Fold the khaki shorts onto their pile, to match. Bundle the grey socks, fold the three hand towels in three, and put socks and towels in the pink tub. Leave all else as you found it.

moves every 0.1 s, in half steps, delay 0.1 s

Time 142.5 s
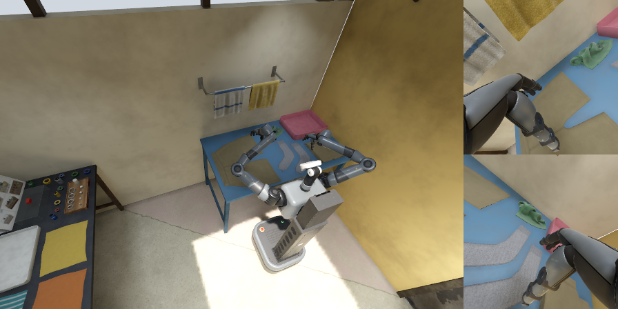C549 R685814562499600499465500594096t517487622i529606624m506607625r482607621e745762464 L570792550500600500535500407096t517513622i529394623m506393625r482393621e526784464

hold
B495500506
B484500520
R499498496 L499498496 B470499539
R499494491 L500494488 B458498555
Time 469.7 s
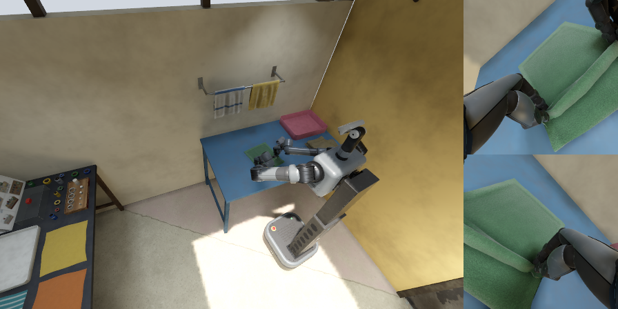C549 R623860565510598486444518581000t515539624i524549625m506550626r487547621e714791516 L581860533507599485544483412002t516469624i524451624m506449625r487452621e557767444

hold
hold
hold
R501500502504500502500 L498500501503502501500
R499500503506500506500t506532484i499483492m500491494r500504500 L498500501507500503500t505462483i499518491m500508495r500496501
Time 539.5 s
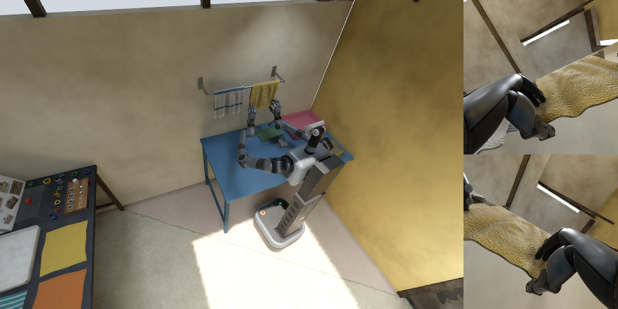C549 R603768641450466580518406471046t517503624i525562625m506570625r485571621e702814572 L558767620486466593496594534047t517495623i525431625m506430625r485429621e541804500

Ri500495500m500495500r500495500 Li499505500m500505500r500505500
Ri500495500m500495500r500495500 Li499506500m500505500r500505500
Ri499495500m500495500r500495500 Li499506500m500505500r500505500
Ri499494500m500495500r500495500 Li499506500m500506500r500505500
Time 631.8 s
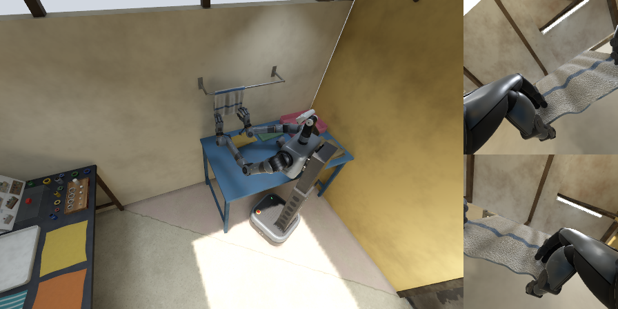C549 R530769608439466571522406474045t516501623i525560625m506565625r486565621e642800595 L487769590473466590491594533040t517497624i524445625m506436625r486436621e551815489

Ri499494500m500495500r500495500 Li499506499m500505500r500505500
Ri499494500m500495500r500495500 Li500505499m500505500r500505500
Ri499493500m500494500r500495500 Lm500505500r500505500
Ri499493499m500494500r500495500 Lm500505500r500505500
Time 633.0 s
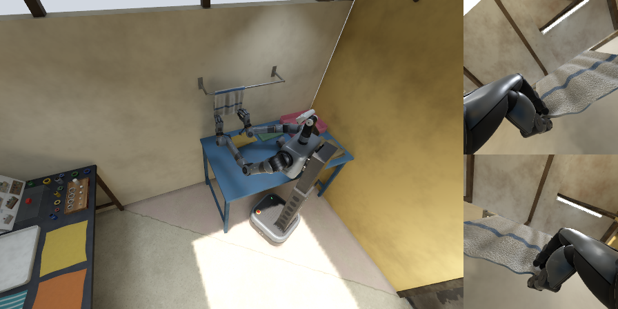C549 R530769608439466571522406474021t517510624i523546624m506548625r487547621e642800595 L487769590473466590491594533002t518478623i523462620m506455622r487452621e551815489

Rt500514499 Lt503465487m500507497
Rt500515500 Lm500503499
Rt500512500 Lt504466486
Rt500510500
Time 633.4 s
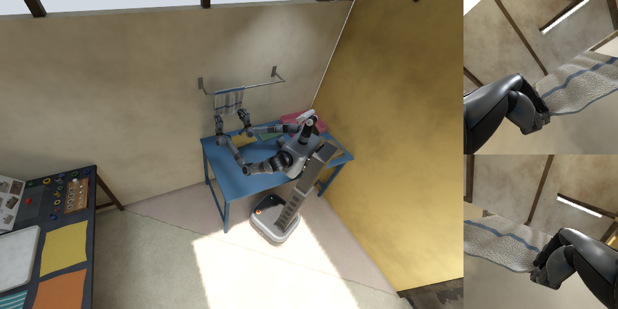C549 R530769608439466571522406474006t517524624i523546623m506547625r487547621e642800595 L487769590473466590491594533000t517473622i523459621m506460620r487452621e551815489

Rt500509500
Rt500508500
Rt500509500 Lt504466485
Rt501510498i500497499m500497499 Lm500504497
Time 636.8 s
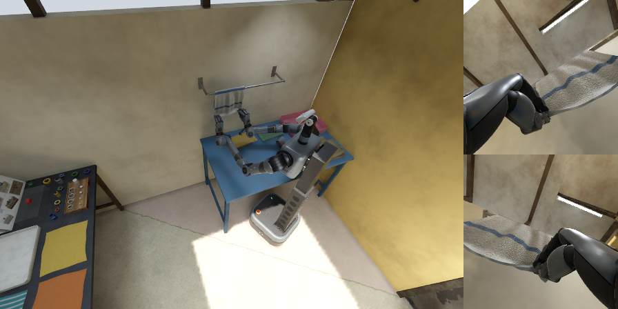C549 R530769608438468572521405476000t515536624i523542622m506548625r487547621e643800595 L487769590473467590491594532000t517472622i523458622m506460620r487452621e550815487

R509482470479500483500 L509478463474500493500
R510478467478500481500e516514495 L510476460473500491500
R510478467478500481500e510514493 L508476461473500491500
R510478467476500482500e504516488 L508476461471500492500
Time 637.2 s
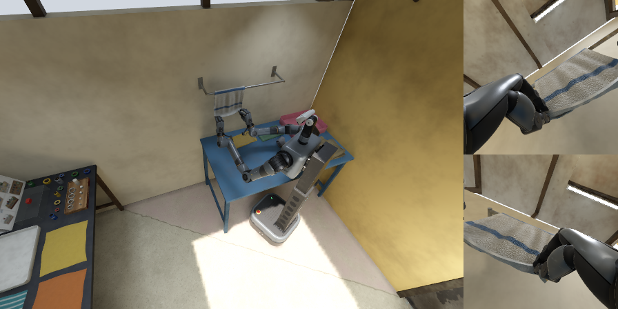C549 R532765602435486575509401490000t515536624i523542622m506548625r487547621e647803595 L488765583471486595496599514000t517472622i523458622m506460620r487452621e551820474

R509478466476500482500 L509474463471498492500
R509472466479500483500 L511472462473496491500
R509472466478500481500 L511472462473496491500
R509472466478500481500 L509470463473496491500
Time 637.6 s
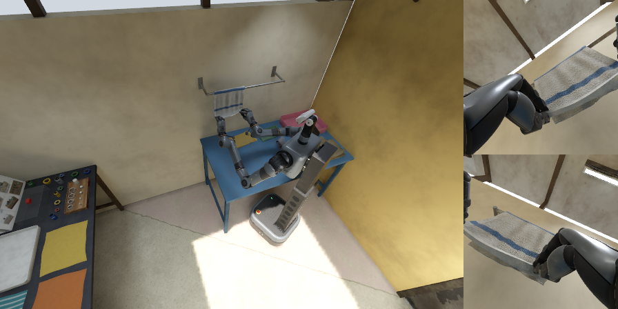C549 R534761595435509575494400507000t515536624i523543622m506548625r487547621e647807591 L490761574470508595503600492000t517472622i523458622m506460620r487452621e547819461

R506470465478500481500 L508468461472496490500m500504498
R506468465478500481500 L508468461472496490500
R506466465478498481500 L511468462472496490500
R508466464478498481500e446488476 L511466462473498491500
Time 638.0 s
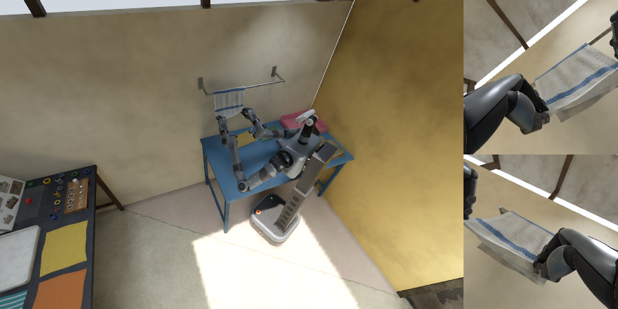C549 R536755588438531572480405524000t515536623i523543622m506548625r487547621e639809585 L492755566468530590511595472000t517472622i523458622m506460620r487452621e539810446

R508466464479500483500e444472487 L512466464473498491500
R505472471483500485500e452466496 L509472470477496494500
R503480479488500489500e464472500 L507480478482498495500
R503488491494500494500e480484499
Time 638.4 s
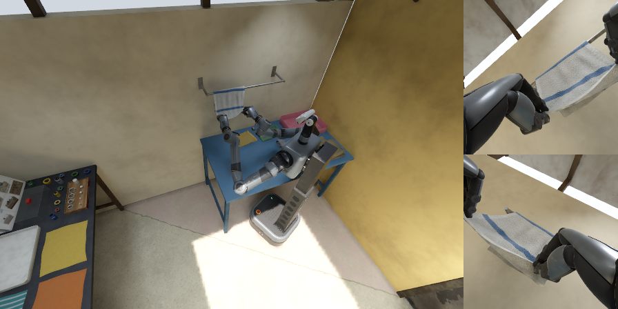C549 R537748580442550565467413537000t515536623i523543622m506548625r487547621e628804582 L494748557469549581518587454000t517472622i523458621m506460620r487452621e531791432

L503496501497500499500
hold
hold
R500500500 L499500498
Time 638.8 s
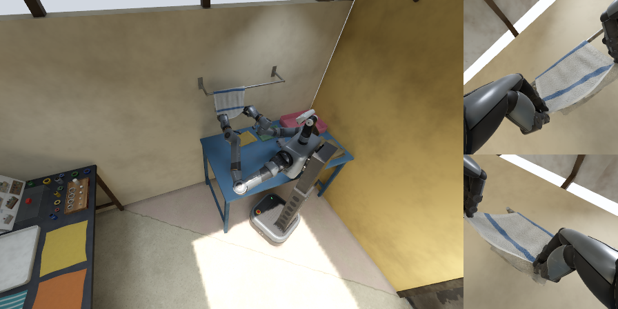C549 R538747579444553564465415539000t515536623i523543622m506548625r487547621e626802582 L495747556469553579519585451000t517472622i523458621m506460620r487452621e530786430

hold
R500496500 L500496500
R500486500e499484498 L500484500e500484500
R500470500e500468500 L500468500e502468499
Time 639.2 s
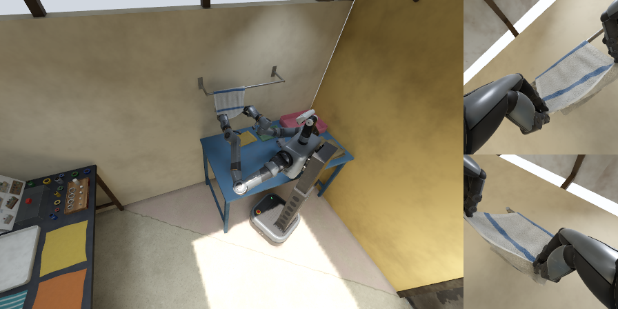C549 R538747579444553564465415539000t515536623i523543622m506548625r487547621e626802582 L495747556469553579519585451000t517472622i523458621m506460620r487452621e530786430

R502456499e497456499 L502456499e500456500
R502446499e493452500 L502448499e496450501
R502452499e494456499 L502452499e497454499
R500460500e499462498 L500460500e500460500
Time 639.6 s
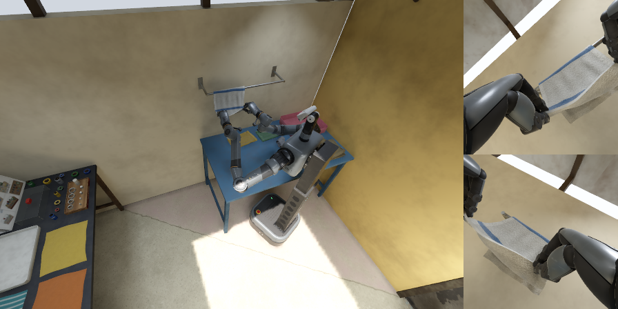C549 R538738579444553564465415539000t515536623i523543622m506548625r487547621e625793582 L495738556469553579519585451000t517472622i523458621m506460620r487452621e529777429

R500462500e500462500 L500462500e500462500
R500462500e500462500 L500462500e500462500
R500462500e500462500 L501462502e500462500
R500462500e500462500 L500462500e500462500
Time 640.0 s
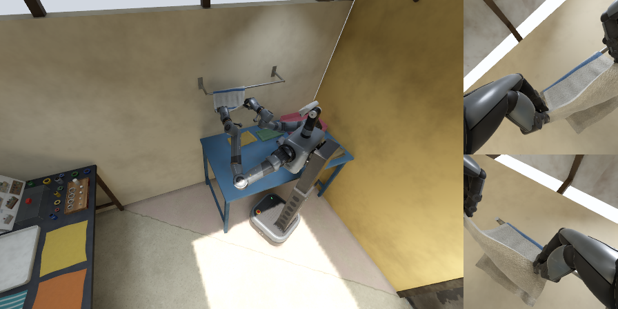C549 R538729579444553564465415539000t515536623i523543622m506548625r487547621e625785582 L495729556469553579519585451000t517472622i523458621m506460620r487452621e529768429

R500468500e503464501 L502466499e503466501
R502480499e507472500 L502480499e506478498
Le504490499
R501500502
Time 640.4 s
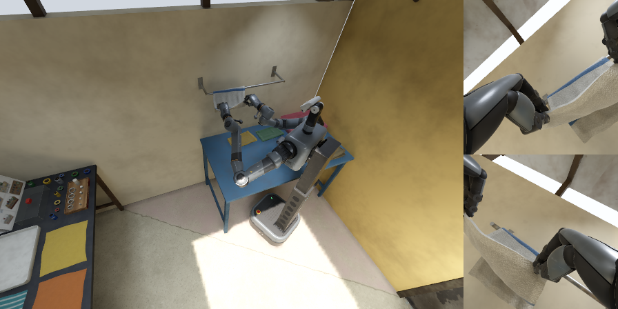C549 R538722579444553564465415539000t515536623i523543622m506548625r487547621e625777582 L495722556469553579519585451000t517472622i523458621m506460620r487452621e530761429

hold
L498500501
hold
hold
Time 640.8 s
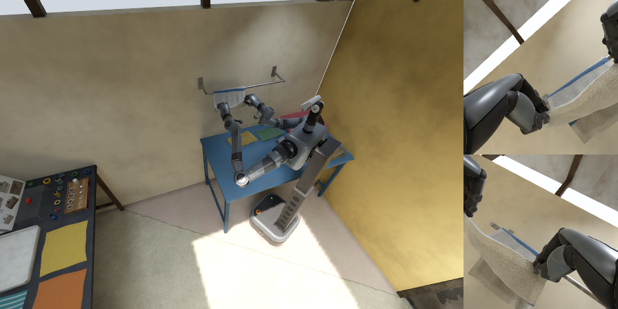C549 R538722579444553564465415539000t515536623i523543622m506548625r487547621e626777582 L495722556469553579519585451000t517472622i523458621m506460620r487452621e530761429

B499500499
B490500498
B476500495
R507496493500500500500 B461500493
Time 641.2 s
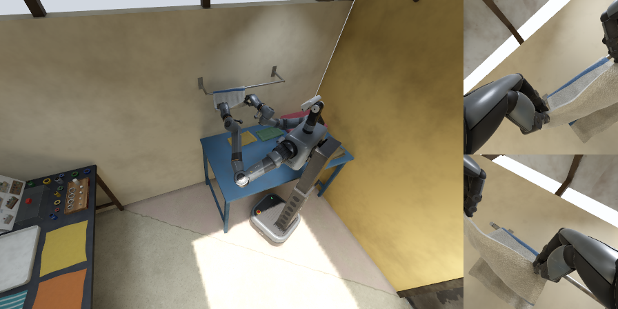C549 R538723579444553564465415540000t515536623i523543622m506548625r487547621e627777581 L495723556469553579519585451000t517472622i523458621m506460620r487452621e531761429

B451500491
B446501490
B446501489
B451501491
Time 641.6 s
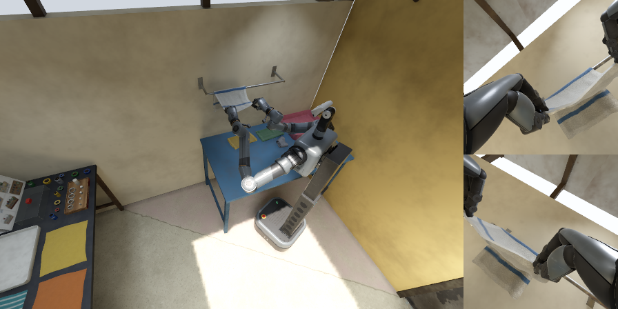C549 R556722566445553565466415540000t515536623i523543622m506548625r487547621e643777567 L512722544471552580518585451000t517472622i523458621m506460620r487452621e543761417

B462500495
B477500497
hold
hold
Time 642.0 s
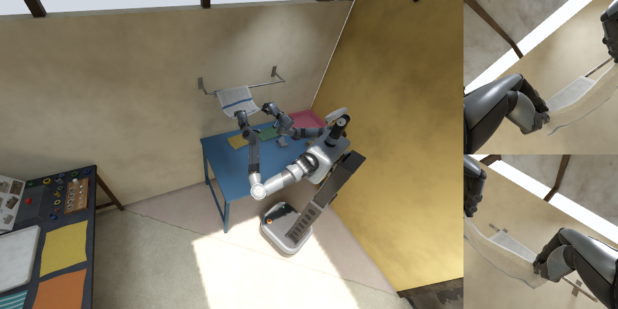C549 R570722555447553566467415541000t515536623i523543622m506548625r487547621e657777555 L526722534473552581517585450000t517472622i523458622m506460620r487452621e554761407

hold
hold
hold
hold
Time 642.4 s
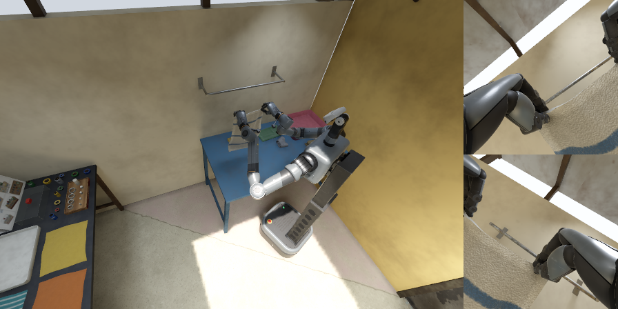C549 R568723557447553566466415541000t515536623i523543622m506549625r487547621e657777555 L524723536473553580517585450000t517472622i523458621m506460620r487452621e554761407

hold
hold
hold
hold
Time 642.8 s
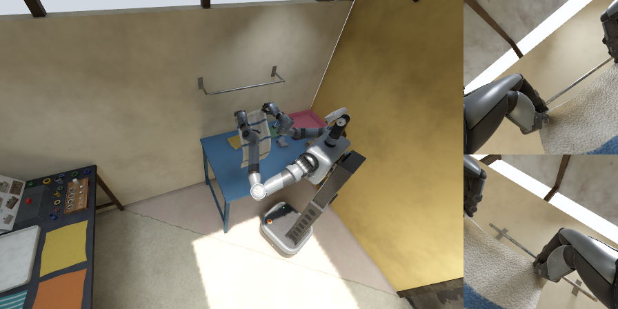C549 R569722556447553566467415541000t515536623i523543622m506548625r487547621e657777555 L525722535473553581517585450000t517472622i523458621m506460620r487452621e554761407

hold
hold
hold
hold
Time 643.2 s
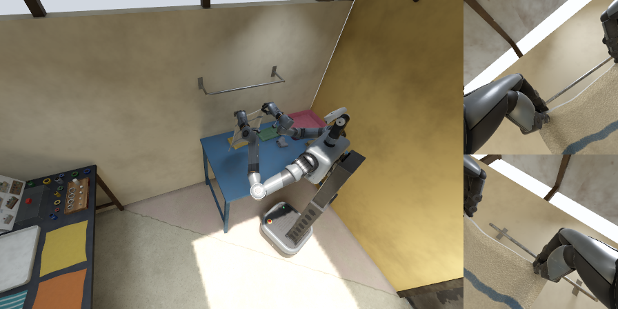C549 R569722556447553566467415541000t515536623i523543622m506549625r487547621e657777555 L525722535473553581517585450000t517472622i523458622m506460620r487452621e554761407

hold
hold
hold
hold
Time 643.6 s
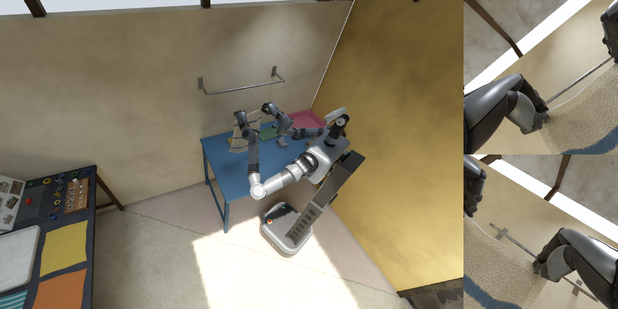C549 R569722556447553566467415541000t515536623i523543622m506549625r487547621e657777555 L525722536473553581517585450000t517472622i523458621m506460620r487452621e554761407

hold
hold
hold
hold
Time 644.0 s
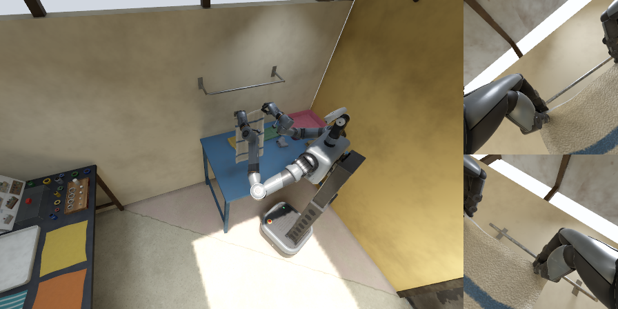C549 R569722556447553566467415541000t515536623i523543622m506548625r487547621e657777555 L525722535473553581517585450000t517472622i523458621m506460620r487452621e554761407

hold
hold
hold
hold
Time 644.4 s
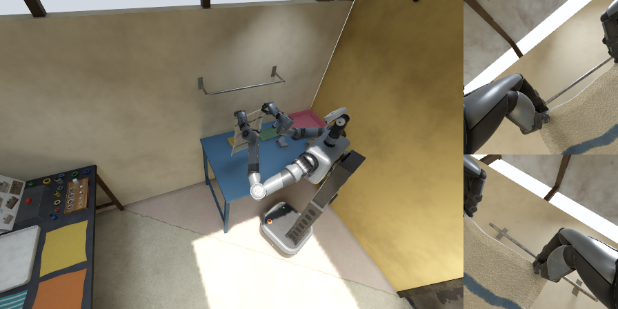C549 R569722556447553566467415541000t515536623i523543622m506549625r487547621e657777555 L525722535473553581517585450000t517472622i523458621m506460620r487452621e554761407

hold
hold
hold
hold
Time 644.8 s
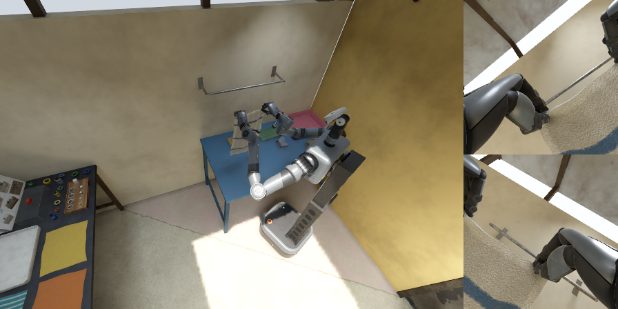C549 R569722556447553566467415541000t515536623i523543622m506548625r487547621e657777555 L525722535473553581517585450000t517472622i523458621m506460620r487452621e554761407

hold
hold
hold
hold
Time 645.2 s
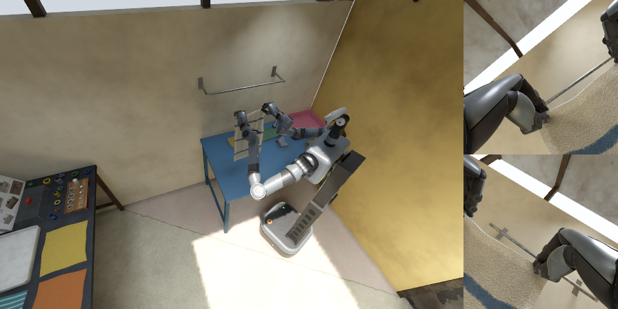C549 R569722556447553566467415541000t515536623i523543622m506549625r487547621e657777555 L525722535473553581517585450000t517472622i523458621m506460620r487452621e554761407

hold
hold
hold
B497500494
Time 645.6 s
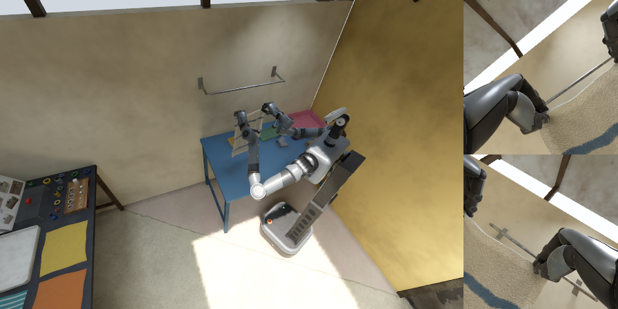C549 R569722556447553566467415541000t515536623i523543622m506549625r487547621e657777555 L525722535473553581517585450000t517472622i523458621m506460620r487452621e554761407

B490500479
R504498499 L504498499 B481501460
R511496498 B474501446
L514494500 B473501443
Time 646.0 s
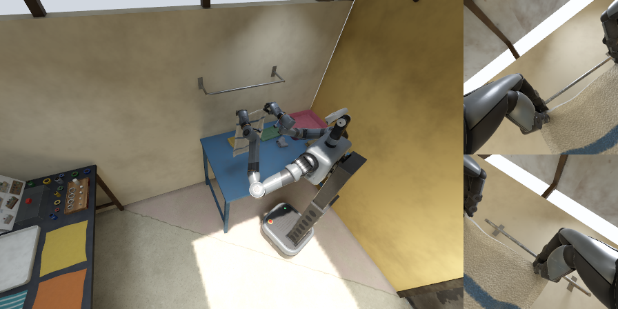C549 R576723559451553569469415543000t515536623i523543622m506548625r487547621e665777552 L531723541478553582514585449000t517472622i523458622m506460620r487452621e554761411

B476501450
L497500499 B482501463
L488504500 B492500484
R487504502 L486504500
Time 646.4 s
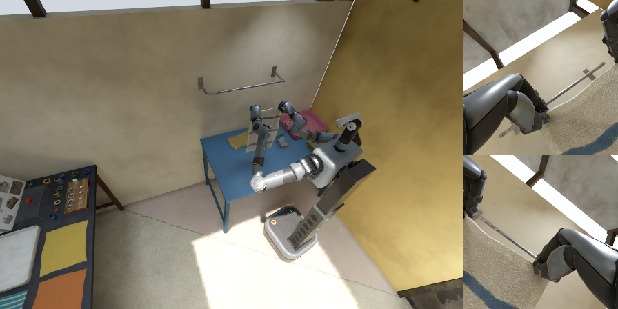C549 R602722563462553576476415547000t515536623i523543622m506548625r487547621e686777544 L555722552490553585506585448000t517472622i523458622m506460620r487452621e554762421

hold
hold
hold
R508496497
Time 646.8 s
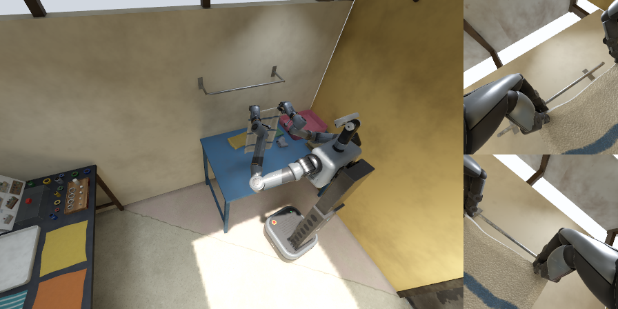C549 R600723563462553576476415547000t515536623i523543622m506548625r487547621e686777543 L552723552490553584506585448000t517472622i523458622m506460620r487452621e554761421

hold
hold
hold
R501500516497498499500 L504500509497498499500
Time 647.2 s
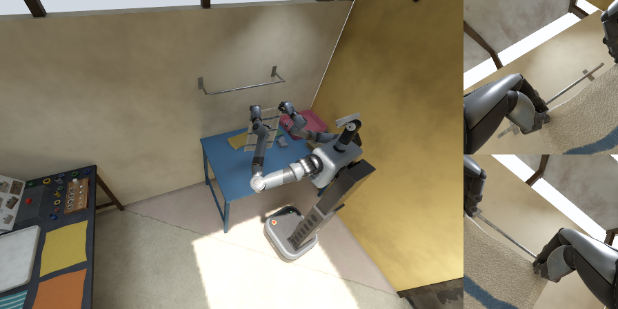C549 R601722563462553576476415547000t515536623i523543622m506548625r487547621e686777543 L553722552490553584506585448000t517472622i523458622m506460620r487452621e555761420

R505500533493496497500 L511500517493494497500
R508502552491494494500 L516500528489490498500
R505504566488494493500 L517504537486486497500
R501508568488492493500 L515508541486486497500
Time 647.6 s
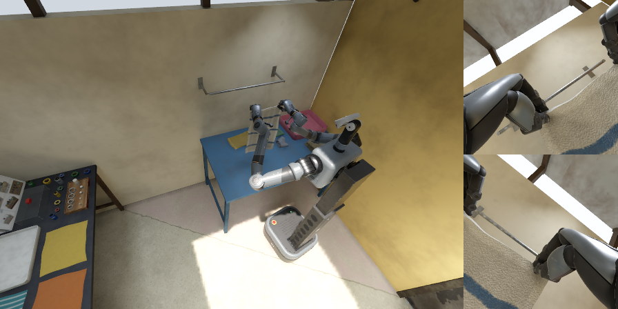C549 R601722569462557573472418550000t515536623i523543622m506548625r487547621e688777545 L555723555487557581510582444000t517472622i523458622m506460620r487452621e553761426

R499512565488492493500 L512512540486486497500
R498516559488492493500e516492513 L507516536485486495500
R497516554487492494500 L506516534485486495500
R494518554487492494500 L503518534486486497500
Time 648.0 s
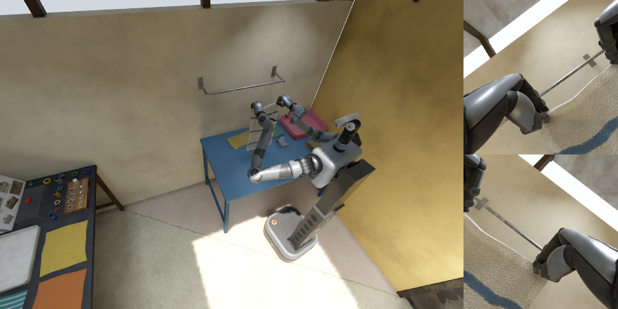C549 R600726584461566564465425556000t515536623i523543622m506549625r487547621e691776547 L557726564481566573519575437000t517472622i523458621m506460620r487452621e552760438

R492520550488492493500 L501520535486486497500
R490522547488492493500 L495524537485486495500
R489524545488494493500 L492524536485486495500
R488528544487496492500 L489528534485492495500
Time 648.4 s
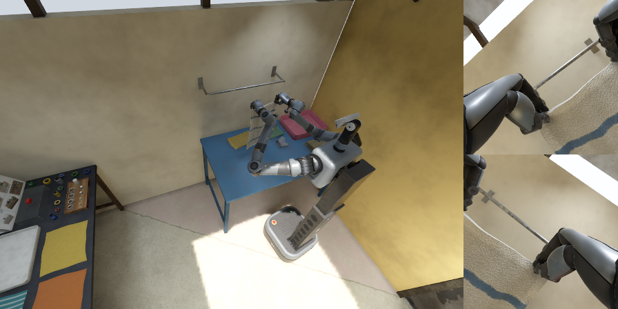C549 R598730595461574555457433560000t515536623i523543622m506549625r487547621e692774549 L557731571476574563528567432000t517472622i523458621m506460620r487452621e553758450

R485532539486498490500 L486532533484496494500
R482538535485500488500 L483540533483498492500
R480544532486500490500 L480544532483500492500
R482540524487500492500 L483538528487502494500
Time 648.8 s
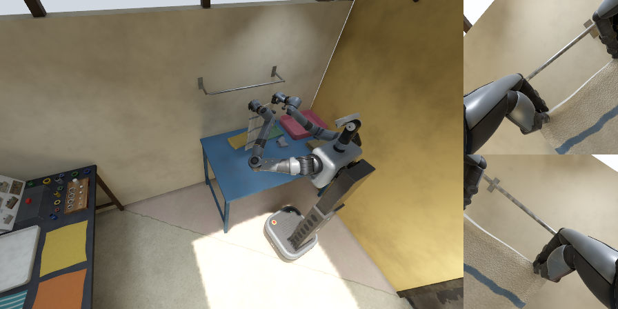C549 R595738604467582546451443566000t515536623i523543622m506549625r487547621e690771550 L554738579477582552534557425000t517472622i523458621m506460620r487452621e554756458

R489528517491500494500 L489528519491502497500
R497514507496500498500 L495514508
L500502500
hold
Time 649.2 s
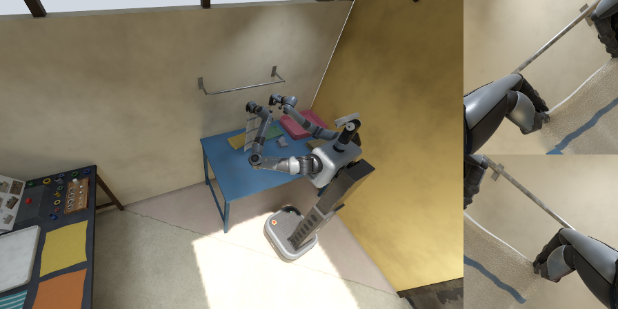C549 R592745608471587540449450570000t515536623i523543622m506549625r487547621e688770550 L551745583480587546535550421000t517472622i523458621m506460620r487452621e555756461

hold
L500500500
hold
hold
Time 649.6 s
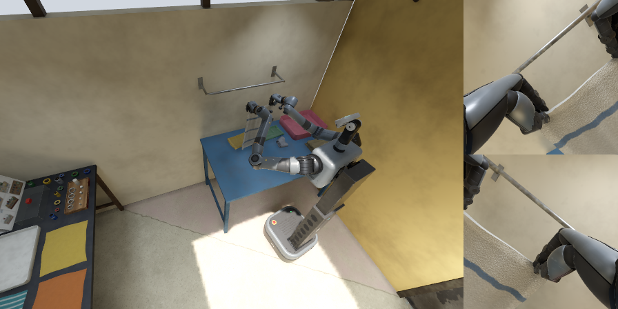C549 R593745607470587540449450570000t515536623i523543622m506549625r487547621e688770550 L551745583480587546535550421000t517472622i523458621m506460620r487452621e555756461

hold
hold
hold
L499498498
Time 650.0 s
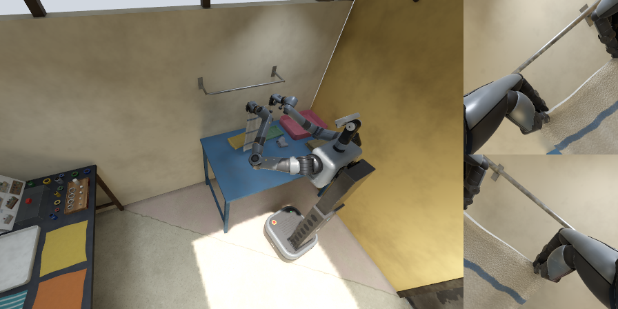C549 R593745607470587540449450570000t515536623i523543622m506549625r487547621e688770550 L551745583480587546535550421000t517472622i523458621m506460620r487452621e555756461

R499498498 L498498497
hold
hold
R500500500
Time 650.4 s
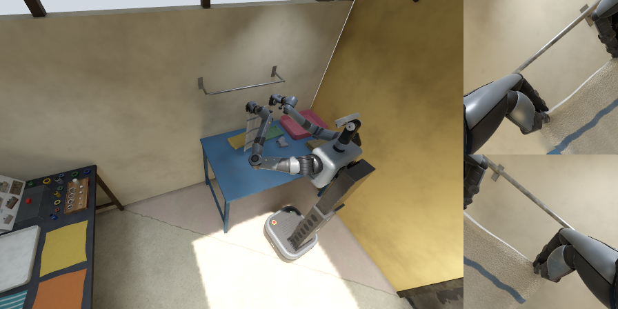C549 R592745607470587540449450570000t515536623i523543622m506549625r487547621e688770550 L551745583480587546535550421000t517472622i523458621m506460620r487452621e555756461

R500500500
R500506500 L502506499
R501520497499500498500 L502520499497500499500
R503532493496500498500 L504532495496500498500
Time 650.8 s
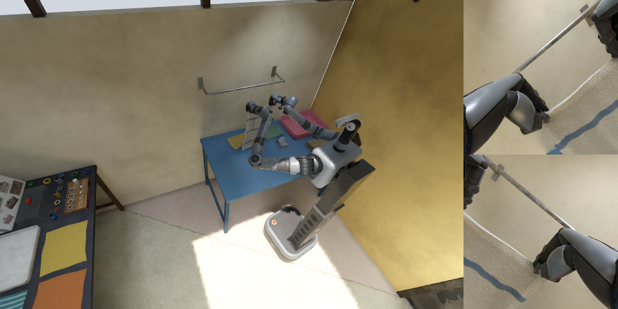C549 R592745607470587540449450570000t515536623i523543622m506549625r487547621e688770550 L551746583480587546535550421000t517472622i523458621m506460620r487452621e555756461

R508538487496500498500 L507538486496498498500e498510482
R515538476495500496500 L514538474493500497500
R524532460494500494500e522524490 L523532459492500498500
R528526451494500494500e522526490 L528526451493500497500
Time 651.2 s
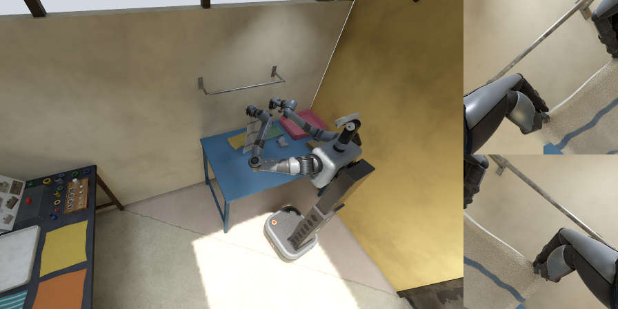C549 R594754604472588538448453571000t515536623i523543622m506549625r487547621e691775547 L552754580481589543536547419000t517472622i523458621m506460620r487452621e555758457

R528526448494500494500e519528485 L529526450492500495500
R526530452492500495500e518528484 L527530454491500497500
R525532458492500495500 L525534458491500497500
R524536460494500494500 L524536460492500495500
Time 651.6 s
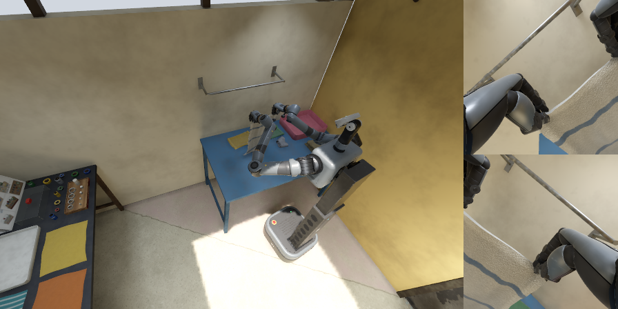C549 R600760593475591534446458573000t515536623i523543622m506549625r487547621e696781544 L559760569483591538537541417000t517472622i523458621m506460620r487452621e554761449

R522536460494500494500 L523534461493500497500
R523538459494500494500 L522536460493500497500
R522538460494500494500 L522538460492500498500
R523540461492500495500 L523538461492500498500
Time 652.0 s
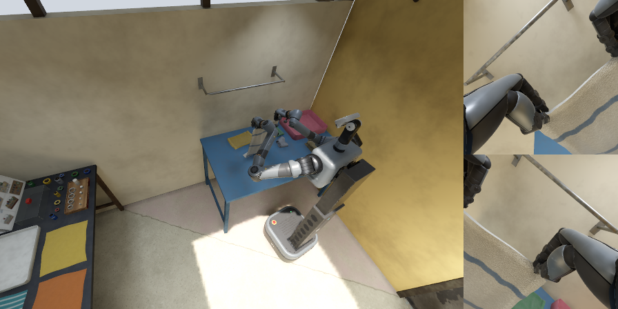C549 R606768584479593529445464575000t515536623i523543622m506549625r487547621e700787540 L564768560486593533538536415000t517472622i523458621m506460620r487452621e554764442

R521542463492500495500 L524540463492500495500
R519540466494500494500 L520538468492500495500
R514530474 L514530474
R509518485496500498500 L508520483497500499500
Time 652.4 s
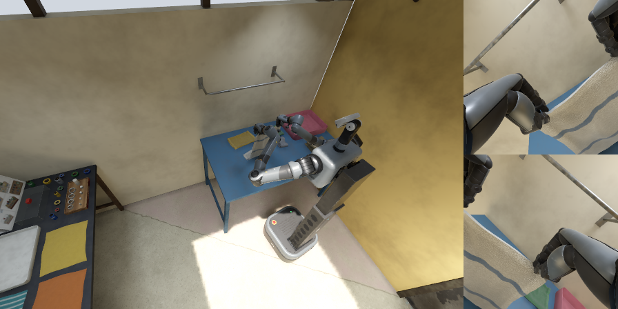C549 R610777576482595525444469577000t515537623i523543622m506549625r487547621e705793535 L569777552488595528539531413000t517472622i523458621m506460620r487452621e555767435

R503508493 L503510493
R500502500
hold
hold
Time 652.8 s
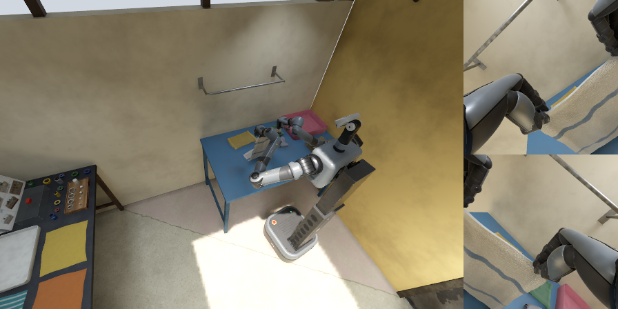C549 R611779574483596523443471577000t515537623i523543622m506549625r487547621e706794533 L570780549488596527539530413000t517472622i523458621m506460620r487452621e555767433

L502498499
hold
hold
hold
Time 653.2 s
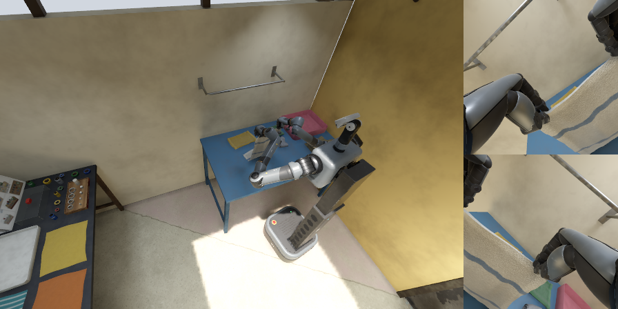C549 R612779574483596523443471577000t515537623i523543622m506549625r487547621e706794533 L570779549488596527539529413000t517472622i523458621m506460620r487452621e555767433

hold
hold
hold
hold
